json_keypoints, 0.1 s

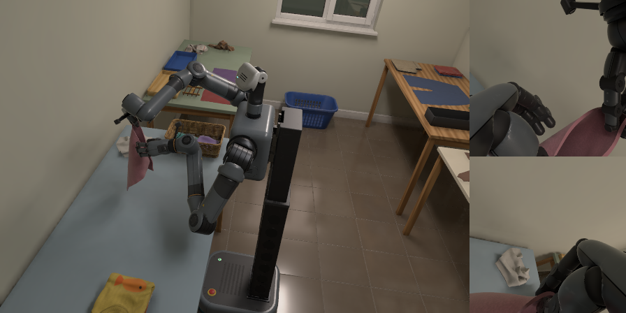R 574 3 1204, -17 -36 -92, 71 -69 13, 0, tips 15 37 124, 24 50 125, 6 50 126, -13 48 121. L 516 54 1140, 75 -56 -34, -59 -81 1, 38, tips 17 -20 123, 26 -73 125, 6 -74 125, -15 -74 121. Base. Camera -18 1423 2098, 7 -82 -57, -98 -15 9
{"right": {"points": [594.9, 46.2, 1314.2, 566.9, 10.4, 1202.7, 581.0, -3.5, 1205.4], "thumb": [15.0, 36.7, 123.7], "index": [23.7, 49.9, 124.6], "middle": [5.6, 50.2, 125.6], "ring": [-12.6, 47.6, 121.2]}, "left": {"points": [425.6, 120.8, 1181.3, 499.1, 30.6, 1140.2, 533.3, 77.0, 1139.8], "thumb": [16.9, -19.7, 123.3], "index": [25.9, -73.4, 125.1], "middle": [5.6, -74.2, 124.7], "ring": [-15.0, -74.0, 120.8]}, "base": [0.0, 0.0, 0.000]}

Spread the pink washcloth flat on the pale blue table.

{"right": {"points": [595.0, 45.8, 1314.0, 566.9, 10.1, 1202.5, 581.0, -3.8, 1205.2], "thumb": [20.6, 67.8, 109.7], "index": [21.8, 31.0, 115.2], "middle": [5.6, 39.2, 119.6], "ring": [-13.1, 48.3, 121.2]}, "left": {"points": [440.0, 108.7, 1181.8, 517.6, 22.1, 1140.7, 549.5, 70.1, 1140.1], "thumb": [16.9, -19.8, 123.3], "index": [26.0, -73.3, 125.1], "ring": [-15.3, -74.7, 121.6]}, "base": [-0.1, 0.0, 0.000]}
